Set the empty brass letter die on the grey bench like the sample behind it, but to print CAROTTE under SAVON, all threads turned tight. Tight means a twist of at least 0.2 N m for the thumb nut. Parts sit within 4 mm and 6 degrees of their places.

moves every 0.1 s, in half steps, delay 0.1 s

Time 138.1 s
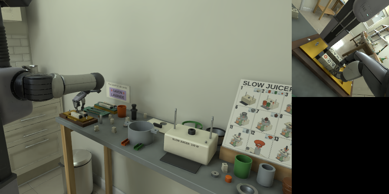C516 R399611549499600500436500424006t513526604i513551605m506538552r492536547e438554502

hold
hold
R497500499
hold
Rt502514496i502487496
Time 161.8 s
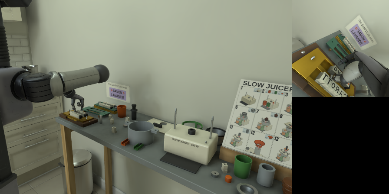C516 R398608551501600500562499578021t513516605i513563606m506536559r492534553e447542493

R613472454500478500500e590492377
R628488447500474500500e586502355
R631496443500474500500e575512340
R631498445500472500500e557520335
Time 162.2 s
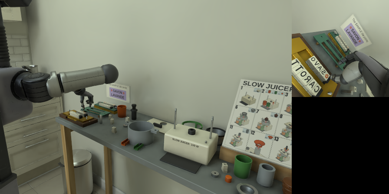C516 R418603543501600500551499586022t513515605i513563606m506536562r492534555e463542470

R633502445500472500500
R630506446500474500500
R620508449500476500500
R600514458500480500500
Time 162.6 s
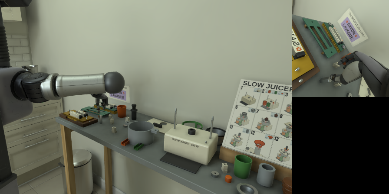C516 R442604533500600501536499593022t513515605i513563606m506536562r492534555e468547442

R567522473500486500500
R535526486
hold
hold
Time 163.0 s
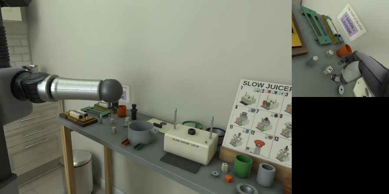C516 R453608529500600501529499596022t513515605i513563606m506536562r492534555e467549435

hold
R498500501
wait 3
R493510504t500502500i500498500
R491522510499502498500t500506499i500494499r500500499
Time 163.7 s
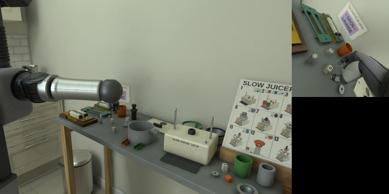C516 R454608529500600501529499596022t513515605i513563606m506536562r492534555e467549435

R489532510t500503500i500497500r499500500
R492534507t500504499i500496499
R495530504t500501500i500498500r500500501
R496526501t500503500i500496500
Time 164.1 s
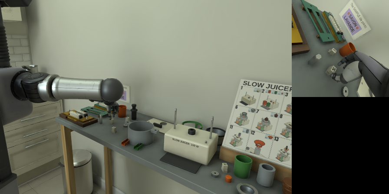C516 R452614530500600500530500596015t513520604i513558605m506536562r491534555e468549439

R498516501
R498508501498500501500t500503500i500496500
Rt500503500i500496500
Rt500503500i500496500
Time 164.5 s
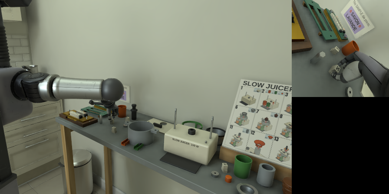C516 R452617530500600500530500596010t513523604i513554605m506536562r492534556e468549440

Rt499503500i500496500
Rt500499500i500499500
Rt500505499i501495498r500500499
Rt501511497i502490496m500500498r500500497
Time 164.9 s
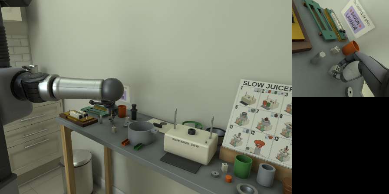C516 R452617530500600499530501595008t513523604i513552605m506536562r492534556e468549440

Rt501514496i502488496m500500497
R497494499
R496476499i502488496m500500497r500500498
R491452503500502500500t502513496r500500498
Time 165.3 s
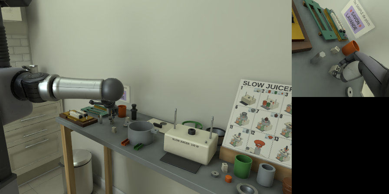C516 R452616530500600499530501595006t513525604i513551605m506537559r492534553e468549440

R467426515498506501500m500500497r500500498
R437410527496512501500r500500498
R408406541492516503500
R390412550491518503500m500500498r500500498e489450607
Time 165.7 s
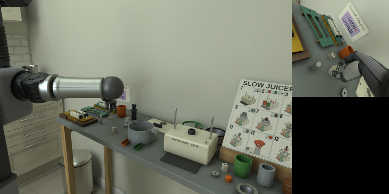C516 R446604533499600498534502594006t513526604i514551605m506537556r492534550e468544446

R375432555491522503500e478452630
R365456558491524503500
R358480560489524506500m500501498r500501498
R357500563489524506500
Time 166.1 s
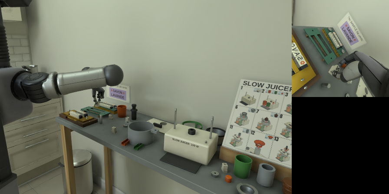C516 R424593543497600493546508588006t513526604i514551605m506537554r492534549e461536471

R357518563490524508500e411488644
R364534559492524507500e401508632
R387554546494520506500r500501500e414524603
R418568534495516504500e434532573
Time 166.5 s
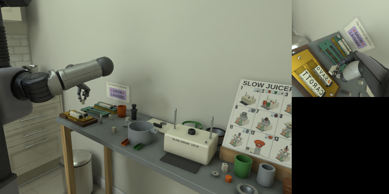C516 R399596553491599487558516580006t513526604i514551605m506538553r492535547e445535494

R461568515497510503500e465534539
R492556503e490528514
R507532496e503520501
Re507508496
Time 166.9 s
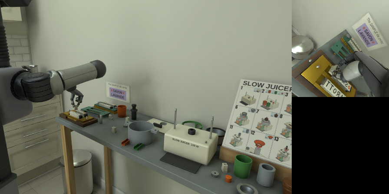C516 R392608556488598485563519576006t513526604i514551605m506538553r492536547e441540499

hold
R497500499
hold
hold
Rt503513496i501488496
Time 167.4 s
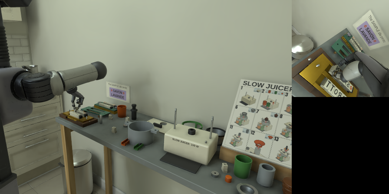C516 R393609556488598486563519576006t513526604i514551605m506538553r492536547e441541499

hold
hold
R499500496499502498500
R503502495
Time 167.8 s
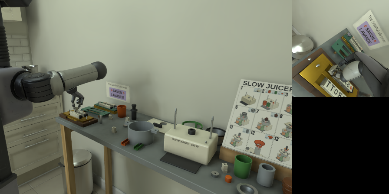C516 R393609556488598486563519576006t515526604i513551605m506538553r492536547e441541499

R504504492499504496500
R506506492499504496500
R503506495t500512497
R501506497
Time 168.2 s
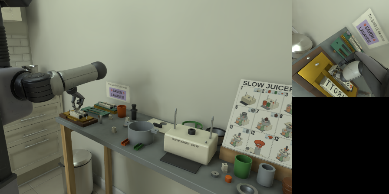C516 R394610555490598485565518574006t515526604i513551605m506538553r492536547e441541499

R500504500
R501502502
R501500502503500497500
R498500501506500494500
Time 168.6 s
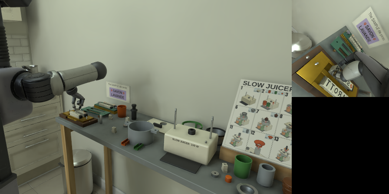C516 R394610555490598485565518574006t514526604i513551605m506538553r492536547e441541499

R497502497513500489500
R496502493518500485500
R496504493520500485500
R496506493516500486500
